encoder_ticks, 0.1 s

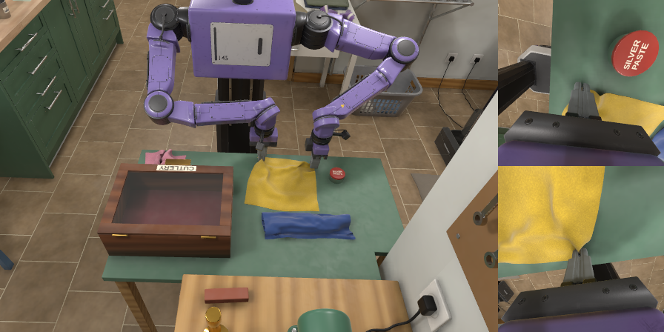R joints 57 7 88 102 -87 -112 -48, 303 85 15, 0 0 -100, 1 -100 0, 2. L joints 71 78 76 131 -92 -81 -8, 334 275 15, 0 -1 -100, 100 0 0, 3. Torso joints 834. Base. Camera 1200 9 931, -68 2 -73, -1 100 4
2694,2123,3051,3214,1059,776,1501,2,2858,2940,2913,3542,1001,1123,1953,3,834,0,0,2048

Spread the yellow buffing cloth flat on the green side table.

2727,2127,3068,3227,1117,758,1511,4,2894,2941,2929,3549,1074,1069,1959,5,834,0,0,2048
